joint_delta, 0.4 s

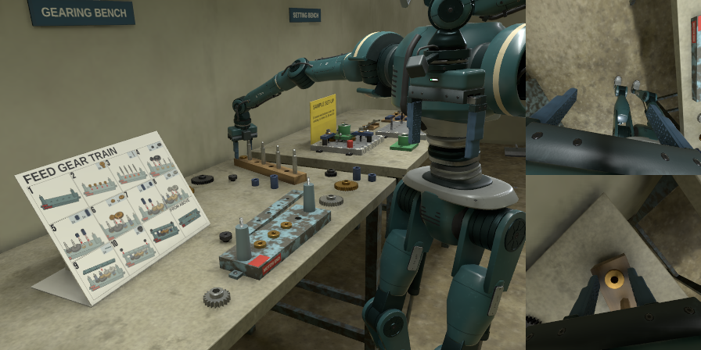R joints 72 81 -122 31 -52 57 -147, 242 -809 46, 0 -16 -99, -100 -2 0, 45. L joints -14 129 26 129 -55 73 -132, 324 261 307, 0 0 -100, 0 -100 0, 110. Torso joints 484. Base. Camera 892 765 492, -40 -86 -30, -90 44 -6

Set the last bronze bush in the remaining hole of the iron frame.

R497498500495504501497455 B500500500
